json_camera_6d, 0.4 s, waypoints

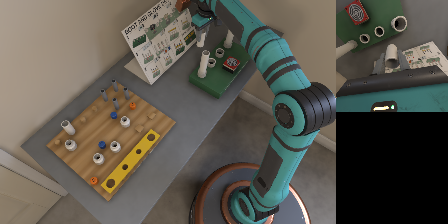R 152 -338 1070, -1 50 86, -74 58 -35, 32. Base. Camera 989, 0 -50 -87
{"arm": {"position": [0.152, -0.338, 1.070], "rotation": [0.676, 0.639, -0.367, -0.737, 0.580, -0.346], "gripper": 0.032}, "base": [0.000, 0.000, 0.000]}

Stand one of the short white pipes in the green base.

{"arm": {"position": [0.253, -0.369, 1.120], "rotation": [0.775, 0.548, -0.313, -0.631, 0.669, -0.392], "gripper": 0.022}, "base": [0.000, 0.000, 0.000]}
